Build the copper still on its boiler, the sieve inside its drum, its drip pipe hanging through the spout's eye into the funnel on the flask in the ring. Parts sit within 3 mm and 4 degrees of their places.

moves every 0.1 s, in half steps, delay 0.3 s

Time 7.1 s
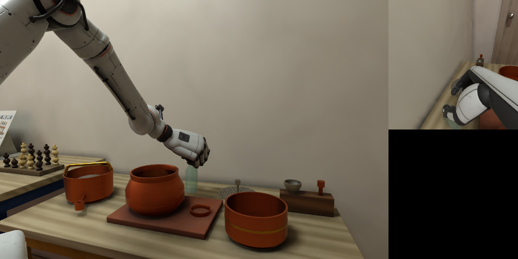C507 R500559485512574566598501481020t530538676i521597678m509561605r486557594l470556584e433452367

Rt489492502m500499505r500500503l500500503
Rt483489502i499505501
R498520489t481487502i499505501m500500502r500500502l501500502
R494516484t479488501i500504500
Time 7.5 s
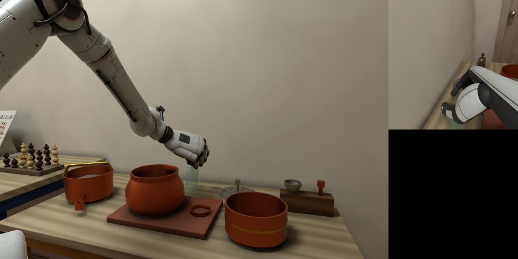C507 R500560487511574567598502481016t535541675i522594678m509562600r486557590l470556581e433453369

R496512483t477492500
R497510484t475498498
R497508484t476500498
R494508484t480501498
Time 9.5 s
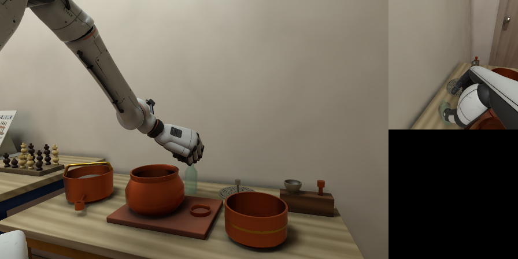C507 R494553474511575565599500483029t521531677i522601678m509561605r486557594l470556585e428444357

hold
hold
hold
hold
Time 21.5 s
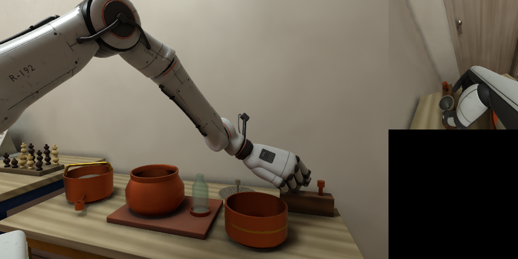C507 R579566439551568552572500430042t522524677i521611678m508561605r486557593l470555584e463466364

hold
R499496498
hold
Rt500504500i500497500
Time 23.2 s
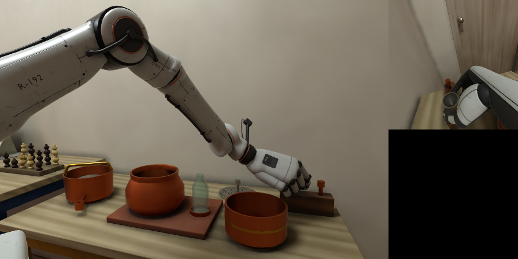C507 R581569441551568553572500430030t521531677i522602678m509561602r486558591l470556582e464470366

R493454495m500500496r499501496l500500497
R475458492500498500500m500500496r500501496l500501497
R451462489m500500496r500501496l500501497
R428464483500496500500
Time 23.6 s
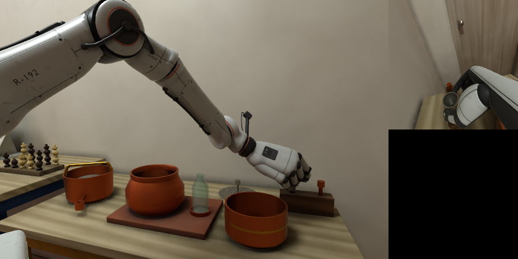C507 R581561441551568553572500430029t521531677i522602678m509561595r486558585l470557577e462465363

R414464479500496500500m500502498r499502498l500501498
R408466476500494500500
R408468476498494501500
R405470476498494501500m500501499r500502498l500500499
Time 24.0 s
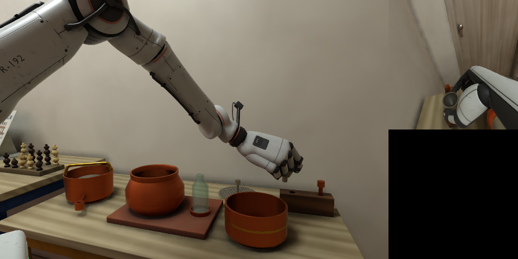C507 R569553438550568554573500432029t521531677i522602678m509561591r486559581l469558574e453454358

R407470477498494501500
R405472478500494503500
R405474476501494502500
R408474476500494500500
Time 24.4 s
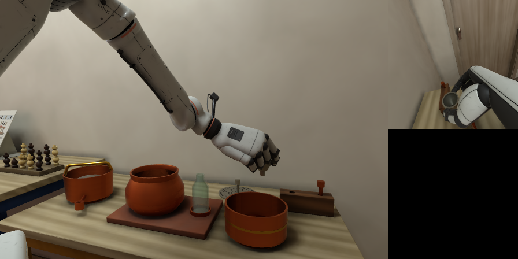C507 R548546433548568556576499435031t521531677i522602678m509564590r486561580l469559573e440442349

R414476479
R430480483500496503500
R450486488
R475492492
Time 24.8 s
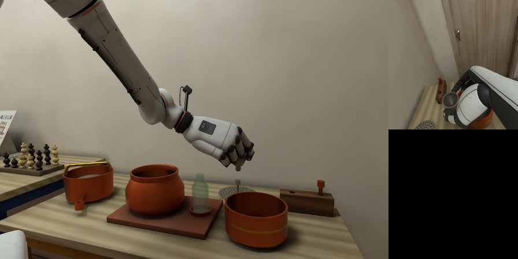C507 R530541429546568557578499438031t521531677i522602678m509564589r486561579l468559572e432437342

hold
hold
R500500497
R496500498
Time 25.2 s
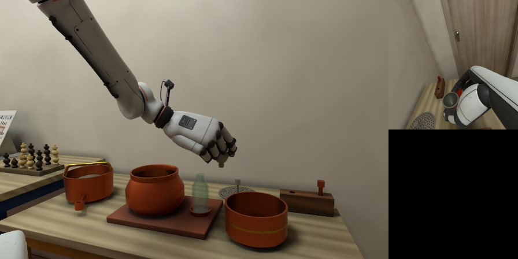C507 R519538426545568558579500439031t521531677i522602678m509564589r486561579l468559572e426433335

R477502501
R454504505499500498500
R440506507
R438508508499500498500
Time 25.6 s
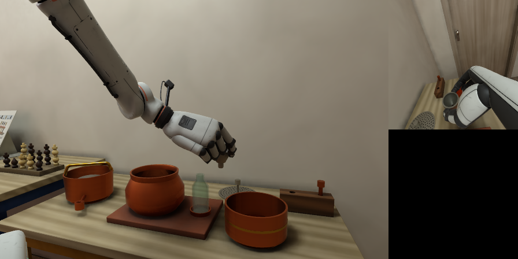C507 R518539426544568558579500439031t521531677i522602678m509564589r486561579l468559572e425433335

R448512507499500498500
R464516504
R482520500
R494520500
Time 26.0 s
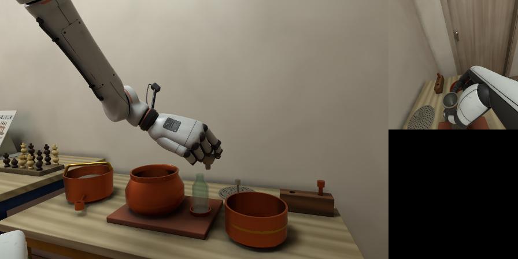C507 R506540428545568557579498439031t521531677i522602678m509564589r486561579l468559572e422433336

R499520498
R500518497
R500518497
R500516497
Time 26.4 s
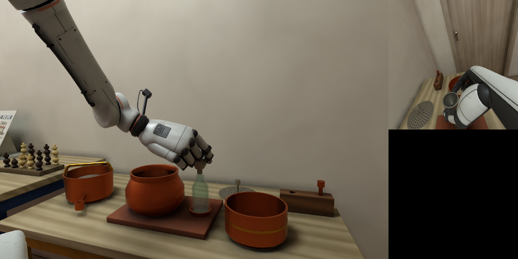C507 R503544429546568557579498439031t521531677i522602678m509564589r486561579l468559572e422434338

R499508498
hold
hold
R502500499
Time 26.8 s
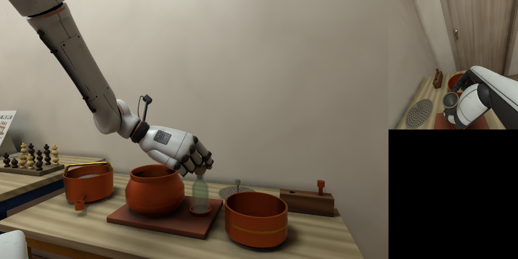C507 R503549428545569557579498439031t521531677i522602678m509564589r486561579l468559572e423435341

Rt501512498i500489498
Rt500504500i500496500
Rt500499500i500501500
Ri501502500
Rt500499500
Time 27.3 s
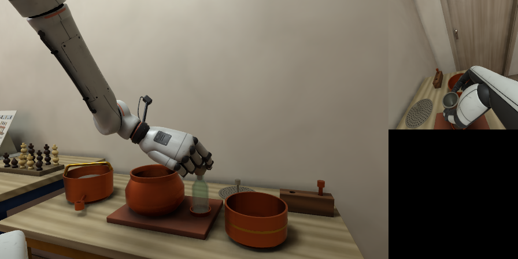C507 R503549429545569557579498439031t522531677i522602678m509564589r486561579l468559572e423435341

Rt499498500i500502500
Rt500493500i500506500m500499502r500499502l500499502
Rt499490499i499510500m500499508
Rt500492500m500497510r500497508l501497507
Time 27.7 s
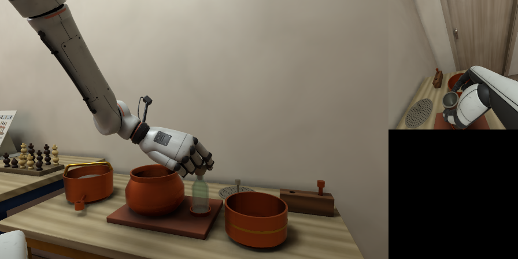C507 R503549429545569557579498439034t522529677i522604678m509564589r486561579l468559572e423435341

Rm500498510r500498505l501499504
Rm500500508r500498509l502498508
Rr500499507
R499496496m500501503r500499506l501499505
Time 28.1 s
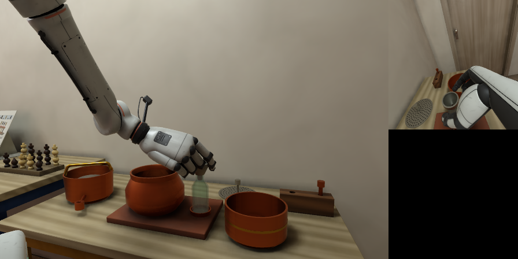C507 R503549429545569557579498439047t521519677i521614678m509561598r486559585l469557577e423435341

R494484490r500500503
R490470485l500500501
R489462484m500500501l500500501
R489464484500502500500
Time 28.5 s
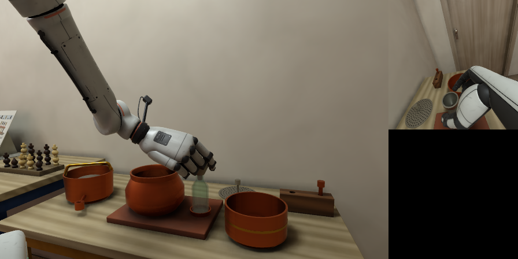C507 R502548428545569557579498439048t521519677i521614678m509562605r486557593l470555584e423435341

R494478490
R499492496
hold
hold
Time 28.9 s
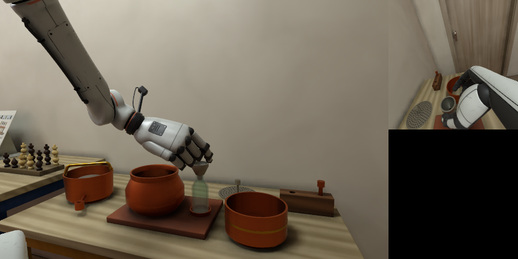C507 R500541425546568557579498439048t522519677i521614678m509562606r486557593l469555585e420432334

hold
Rt500496500i501505501m499500505r500499502
Rt500486501i503513502m498504528r500496516l501499505
Rt500474501i506525501m497532559r497517557l501501537
Rt500473498i507524499m498576562r496555575l496533565
Rt500480497i503519497m499572540r495589556l489584555
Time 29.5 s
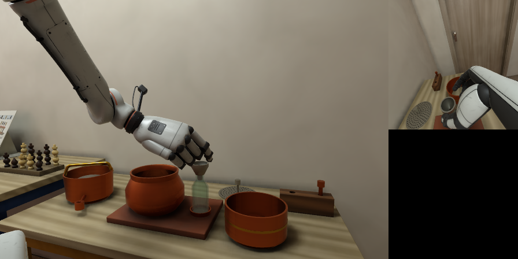C507 R500541425546569557579498438052t522517677i522617678m508561609r486556595l470555585e420432333

Ri503510498m500547511r499575520l486586522
Rt500496499m500522500l495554495
R499498498r501514498l500518492
R500496497t500503501i500498501m500496500r500498499l503496502
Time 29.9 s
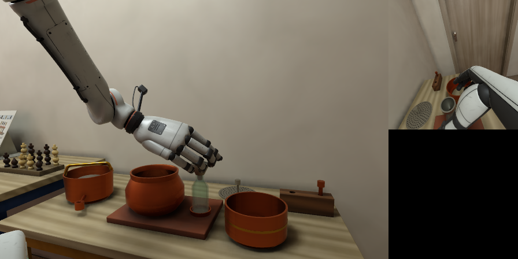C507 R500541425546569557579498438136t521485675i529648677m506638678r481636675l460628654e420432333

R502488487500502500500t500508501i500493500m500488500r500490500l501495503
R508482475500504500500t500513501i500488500m500488500r500488500
R514492451500504500500t500513501i500488500m500489500r500488500l500495502
R521506429500506503500t500512500i500489500m500488500r500488500l500492503
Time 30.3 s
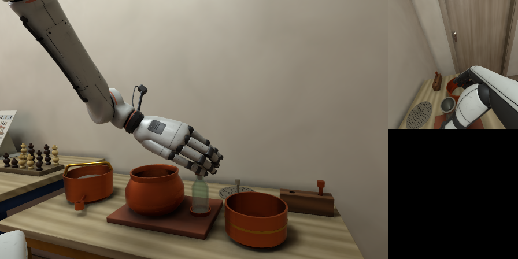C507 R500541425546569557579498438136t521486676i530646678m506643678r482645673l460641649e420432333

R527520414500510503500t500512500i500487500m500488500r500488500l500489504
R531526413498512501500t500511500i500488500m500488500r500488500l500488502
R540532418498512501500t500511500i500488500m500488500r500488500l499491500
R553532426498514501500t500511500i500488500m500488500r500488500l499493499
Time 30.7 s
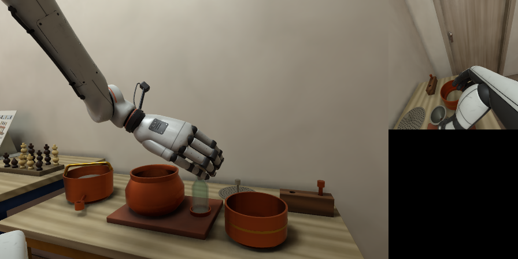C507 R504540413547569555576499435105t521502677i530630678m506627678r482629673l462628654e419431327

R565534434497514503500t500510500i500488500m500488500r500488500l499493499
R574536442497514503500t500510500i500488500m500488500r500488500l500490500
R580534452498514501500t500510500i500488500m500488500r500488500l500489500
R584532460498514501500t500510500i500489500m500495500r500495500l500490500
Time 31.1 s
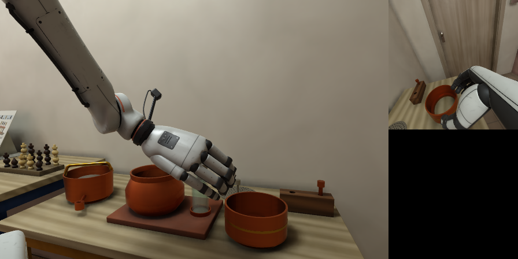C507 R514547396551570550570500429075t521517677i530613678m506612678r482614673l461616655e420430324

R585528470498514501500t500510500i500495500m500495500r500495500l500496500
R583528474497512500500t500501500i500499500m500499500r500497500l500497500
R565522481499508498500t500503499i500497499m500497499
R549514487499506498500t500504500i500499500m499499500
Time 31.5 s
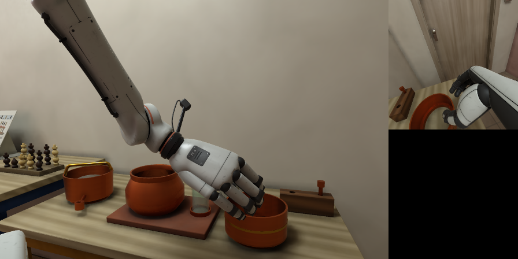C507 R534556386554572544563501422047t521530677i530598678m506599678r482601673l461602655e432434332

R525506495t500504500i500499500r500499500
Rt500504499i500499500m500499500
R500498500t500501500i500500501m501500500
Ri500501500
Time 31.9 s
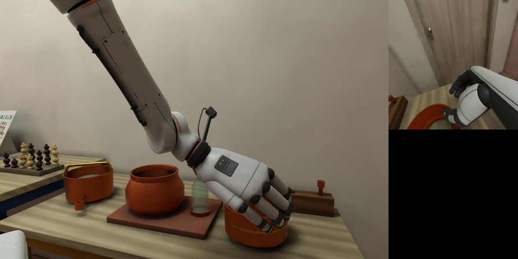C507 R545560383555572542560500420042t522534677i530597678m506597678r482598673l461601655e438436335

Ri500501500m500501500
hold
R497498500
hold
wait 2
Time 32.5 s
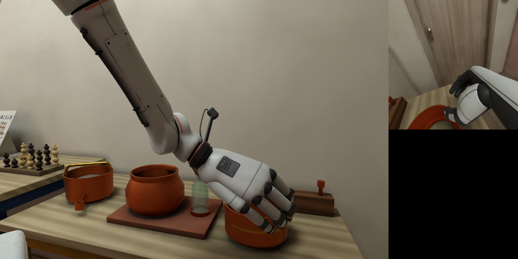C507 R545560383556572541559500420041t522535677i530597678m506597678r482598673l461601655e439437336

R507514505t500505500i500495500m500495500r500495500l500495500
R515530511
R517540514t500505500i500495500r500495500l500495500
R517538514t500504500i500495500m500495500r500495500l501495500
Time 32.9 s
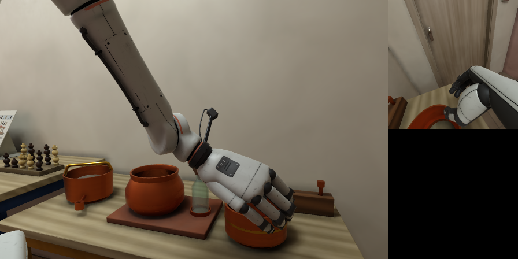C507 R545561383556572541560500420039t522536677i530596678m506597678r482597673l460600655e440438337

R516538513t500504500
R516536510i500498500m500499500r500498500
R515532508t499501500i500499500m500499500
R513528510t500502500i500498500
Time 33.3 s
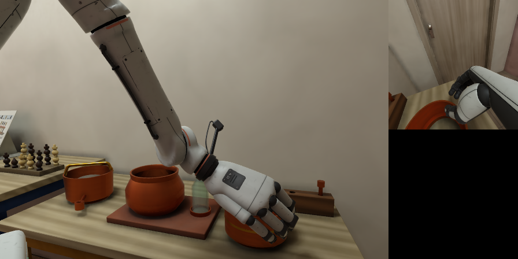C507 R549570387556572541559500420026t522543677i530589678m506590678r482590673l461593655e448443344

R507516505t500501500i500499500
hold
Ri500501500
hold
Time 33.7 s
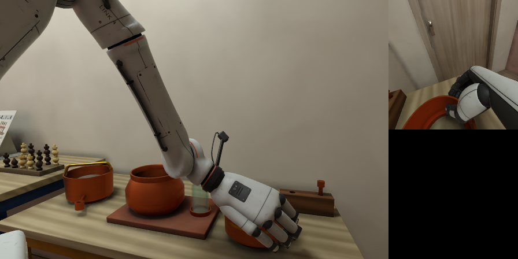C507 R552576389556572541559500420022t522545677i530588678m506589678r482589673l461592655e452447348

Rt500503500i500497500m500498500r500497500l500497500
Rt500505500i500495500m500495500r500495500l500495500
Ri500495500r500495500l500495500
Rt500505500i500495500m500495500r500495500l500494500
Rt500504500i500495500m500495500r500495500l500494500
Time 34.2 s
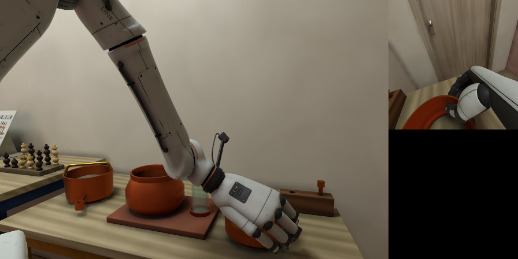C507 R552576389556572541559500420018t522547677i530586678m506587678r482587673l461589655e452447348

Rt500504500i500494500m500495500r500495500l500494500
Rt499504500i500494500m500495500r500495500l500494500
Rt499505500i500494500m500495500r500495500l500495500
Rt499500500m500495500r500495500
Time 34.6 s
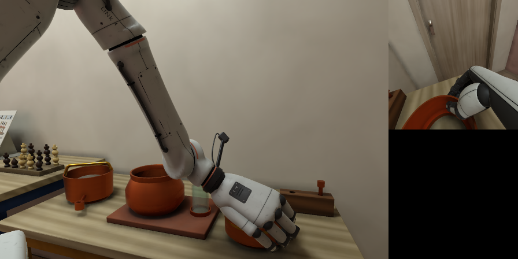C507 R552576389556572541559500420006t522552677i530579678m506580678r482580673l461582655e452447348

Rt501508497i500496498m500499499r500494500l500496500
Rt502523491i499488495m500496497
Rt504537484i498482492m500493496
R499498498t505539482i498479490m500491495
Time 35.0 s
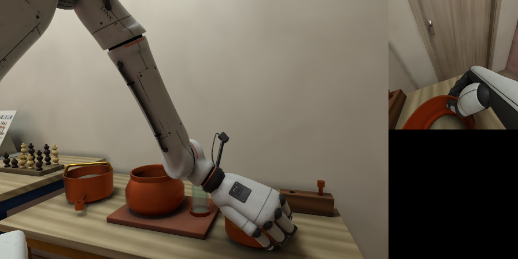C507 R552576388556572541559500420001t521554677i530575679m506576678r482574673l461576655e452447348

Ri498477490m501490495r501494497
Rl500499500
hold
Rr501496498
R499496498501500502500
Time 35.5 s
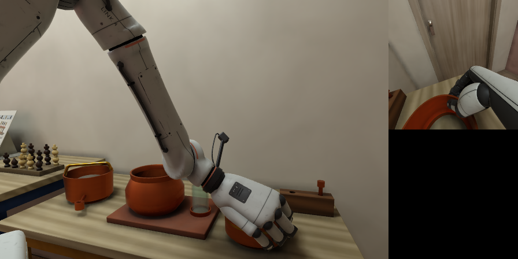C507 R552576389556572541559500420000t521557676i528575678m505576677r482571673l461574655e452447348

R500476497508500506500
R502452496513500510500i504476490
R503424495513498510500
R500406494512498508500
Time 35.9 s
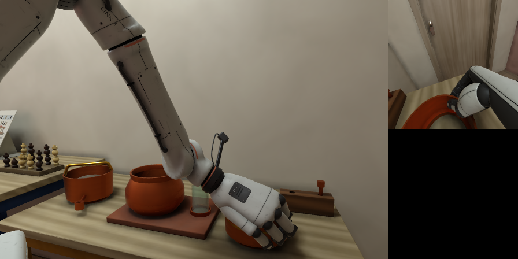C507 R552576389556572541560500420000t520557676i524575678m506576677r483570672l461573655e452447348

R496392498508496506500
R491388502504494505500
R485388507501494502500
R476390512501492502500
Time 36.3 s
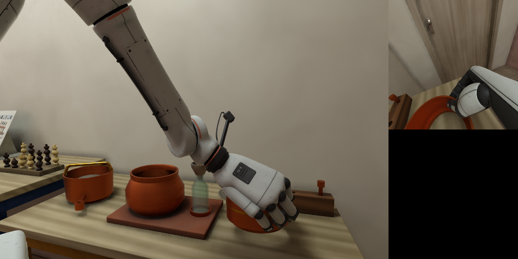C507 R552562388551572548560510421000t520556676i524575678m506576677r483571672l461573655e444439338

R462396520503492500500
R450402527503492500500
R436418536501492502500i504476489r500497498
R424434544501490502500
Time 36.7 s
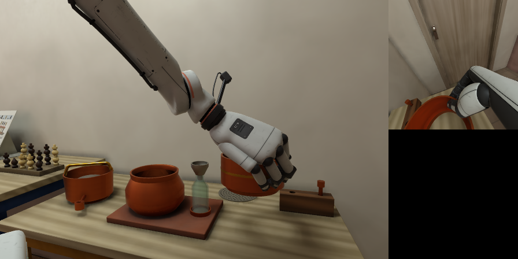C507 R548536391547572551564512424000t520556676i524575678m506576677r483571672l461573655e427431324

R413456549503490500500
R406472554504490502500t505538482i501478490
R405488555503490503500
R405498555501490502500
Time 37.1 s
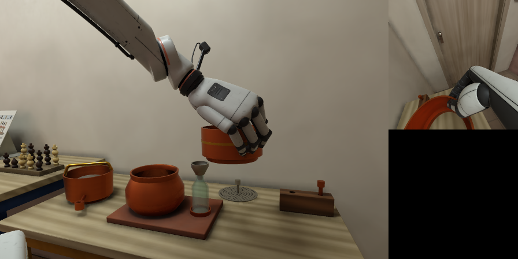C507 R533520399545572553568511428000t521556676i527574678m506576677r482572672l461573655e417429316

R404508553503490503500i502477489r501497499
R402512555503490503500
R402516555503490503500i498480491
R405522555503490503500t506540482i491494498m500490495r501493497
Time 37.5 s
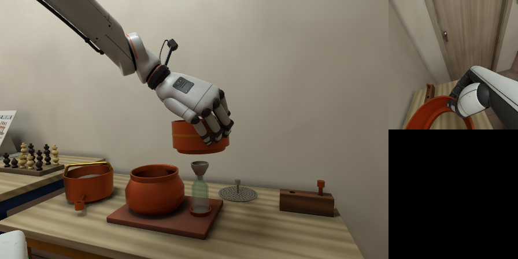C507 R512518411542572556573511432000t520556676i526574678m506576677r482572672l461573655e414429313

R411532553503492503500t508540482i493493497
R418540546503494503500i497485493
R445544528503494503500i497482492
R472544513503494503500
